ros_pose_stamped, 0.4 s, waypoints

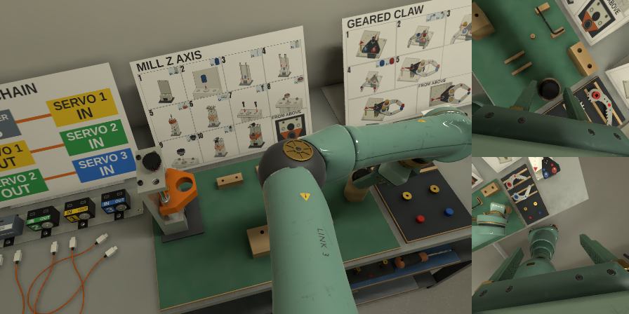R 423 -199 426, 0 0 -100, 0 -100 0, 110. L 518 57 107, 23 35 -91, 84 -55 0, 52. Base. Camera 137 304 737, 58 5 -82, -2 -100 -7
right_pose: {position: {x: 0.4231, y: -0.1988, z: 0.4263}, orientation: {x: 1.000, y: 0.000, z: -0.002, w: 0.000}}
right_gripper: {position: 0.1100}
left_pose: {position: {x: 0.5179, y: 0.0569, z: 0.1069}, orientation: {x: -0.859, y: -0.465, z: -0.191, w: 0.103}}
left_gripper: {position: 0.0520}
base: {forward: 0.0000, left: 0.0000, turn_left: 0.000}

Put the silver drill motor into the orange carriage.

right_pose: {position: {x: 0.4227, y: -0.1983, z: 0.4264}, orientation: {x: 1.000, y: 0.000, z: 0.000, w: 0.000}}
left_pose: {position: {x: 0.5179, y: 0.0569, z: 0.1009}, orientation: {x: -0.860, y: -0.464, z: -0.184, w: 0.104}}
base: {forward: 0.0000, left: -0.0004, turn_left: -0.001}
